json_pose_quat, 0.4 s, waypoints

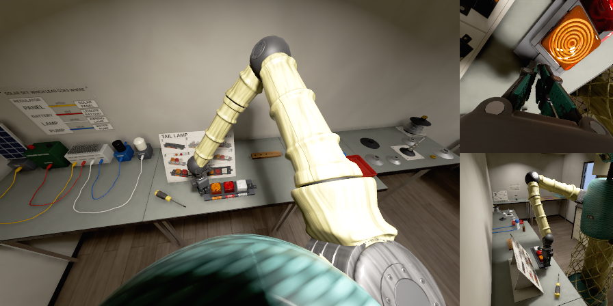R 589 -59 45, 1 -1 -100, -97 -24 0, 9. Base. Head -22 46. Camera 125 -30 807, 64 -26 -72, -37 -93 0
{"arm": {"position": [0.589, -0.059, 0.045], "rotation": [0.000, 0.789, -0.615, 0.004], "gripper": 0.009}, "base": [0.000, 0.000, 0.000], "head": [-0.383, 0.804]}

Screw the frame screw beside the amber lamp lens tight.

{"arm": {"position": [0.605, -0.062, 0.044], "rotation": [-0.005, 0.448, -0.894, 0.004], "gripper": 0.007}, "head": [-0.382, 0.804]}
